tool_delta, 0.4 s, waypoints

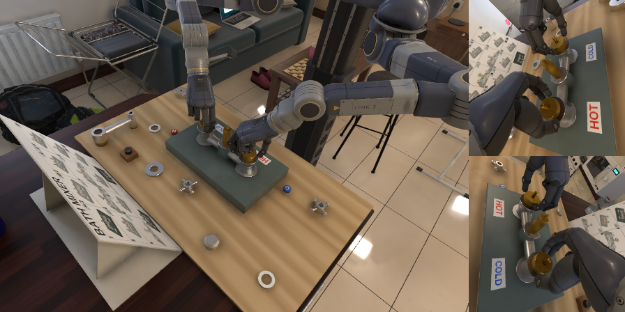R -41 583 685, 0 100 -1, 22 -1 -97, 45, tips 15 16 124, 24 76 125, 6 77 125, -10 41 63, -22 40 57. L 84 585 569, 0 100 -1, 98 0 -21, 45, tips 15 -16 124, 24 -76 125, 6 -76 125, -10 -40 63, -22 -40 57. Base. Camera 713, 5 73 68, 100 -7 0

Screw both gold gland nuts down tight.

R500500500499501440499t500500500i500500500m500500500r500500503l501500502 L501500499499500441499t500499500i500501500m500500500r500500503l500500501 B500500500
